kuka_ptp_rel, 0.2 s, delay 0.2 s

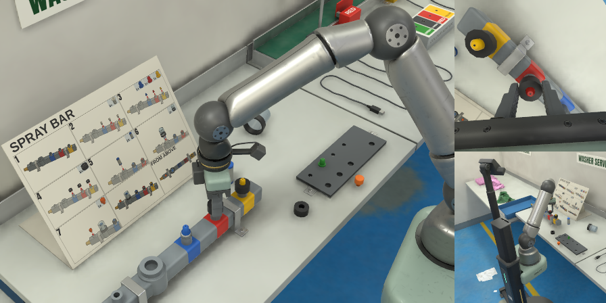R joints 7 34 49 95 -28 64 -169, 506 249 102, 0 0 -100, -63 78 0, 34. Torso joints 462. Base. Camera 47 1017 1047, 36 -65 -67, -87 -49 0

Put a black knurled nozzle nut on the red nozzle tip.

PTP_REL {A1 -2.62, A2 -1.51, A3 -4.06, A4 0.07, A5 2.77, A6 -0.93, A7 15.27}
GRIP(26.3)
